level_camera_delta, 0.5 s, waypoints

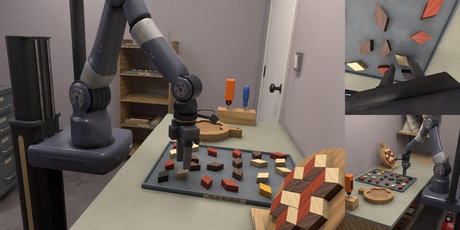R 45 348 741, 0 100 0, 33 0 -95, 44. Base. Camera 404, 1 27 96, 100 -4 0

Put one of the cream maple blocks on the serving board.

R501525500 B500500500
